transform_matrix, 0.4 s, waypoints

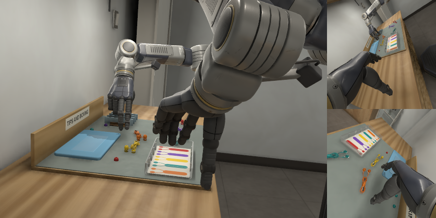R 561 -93 66, -4 -4 -100, -11 99 -4, 96, tips 15 -12 123, 24 106 124, 6 106 126, -10 40 66, -21 39 60. L 349 393 145, 8 -18 -98, -40 89 -20, 96, tips 15 12 123, 21 -106 124, 4 -106 125, -13 -107 122, -28 -104 102. Base. Camera 352 852 313, 10 -97 -21, -99 -11 8
right matrix: -0.993 -0.109 -0.041 0.561 -0.107 0.993 -0.042 -0.093 0.046 -0.037 -0.998 0.066; gripper: 0.096; thumb: 0.015 -0.012 0.123; index: 0.024 0.106 0.124; middle: 0.006 0.106 0.126; ring: -0.010 0.040 0.066; little: -0.021 0.039 0.060
left matrix: -0.912 -0.401 0.083 0.349 -0.409 0.894 -0.184 0.393 0.000 -0.201 -0.980 0.145; gripper: 0.096; thumb: 0.015 0.012 0.123; index: 0.021 -0.106 0.124; middle: 0.004 -0.106 0.125; ring: -0.013 -0.107 0.122; little: -0.028 -0.104 0.102
base: 0.000 0.000 0.000

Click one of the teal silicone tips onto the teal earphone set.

right matrix: -0.926 0.374 -0.046 0.585 0.377 0.922 -0.092 -0.100 0.008 -0.102 -0.995 0.066; middle: 0.006 0.107 0.126; little: -0.021 0.040 0.060
left matrix: -0.912 -0.401 0.082 0.349 -0.410 0.894 -0.183 0.393 0.000 -0.200 -0.980 0.145
